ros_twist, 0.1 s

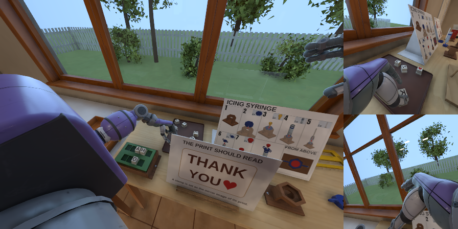R 428 -34 492, -11 85 -52, 89 32 33, 96, tips 15 -12 123, 21 106 124, 4 106 125, -13 107 122. L 407 287 52, -19 -59 -79, -95 30 0, 19, tips 15 -23 124, 15 -70 126, 6 -43 74, -10 -40 65. Base. Camera 99 51 559, 60 46 -65, 61 -79 0

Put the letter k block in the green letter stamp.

right_twist: {linear: {x: 0.000, y: 0.000, z: 0.000}, angular: {x: 0.00, y: 0.00, z: 0.00}}
right_gripper: {position: 0.096}
right_thumb: {thumb_x: 0.000, thumb_y: 0.000, thumb_z: 0.000}
right_index: {index_x: 0.000, index_y: 0.000, index_z: 0.000}
right_middle: {middle_x: 0.000, middle_y: 0.000, middle_z: 0.000}
right_ring: {ring_x: 0.000, ring_y: 0.000, ring_z: 0.000}
left_twist: {linear: {x: -0.005, y: -0.008, z: -0.045}, angular: {x: 0.00, y: 0.00, z: 0.00}}
left_gripper: {position: 0.019}
left_thumb: {thumb_x: 0.000, thumb_y: 0.000, thumb_z: 0.000}
left_index: {index_x: 0.000, index_y: 0.000, index_z: 0.000}
left_middle: {middle_x: 0.000, middle_y: 0.000, middle_z: 0.000}
left_ring: {ring_x: 0.000, ring_y: 0.000, ring_z: 0.000}
cmd_vel: {linear: {x: 0.000, y: 0.000}, angular: {z: 0.00}}
